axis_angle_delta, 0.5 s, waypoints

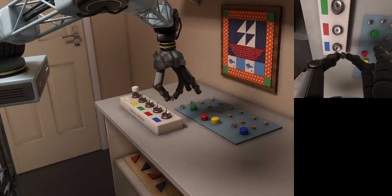R 627 24 132, 1 0 -100, 96 27 1, 13, tips 0 -19 176, 30 99 175, 0 17 177, -30 103 173. Base. Camera 351 -1066 541, 15 93 -35, 98 -19 -8

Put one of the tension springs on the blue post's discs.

position: -2.5 -0.6 -1.5; rotation: 0.17 0.27 0.95 1.6; gripper: 0.0; thumb: 0.0 0.6 -0.2; index: 0.0 0.0 0.0; middle: 0.0 -1.1 -0.4; ring: 0.0 0.0 0.0
base: 0.0 0.0 0.0
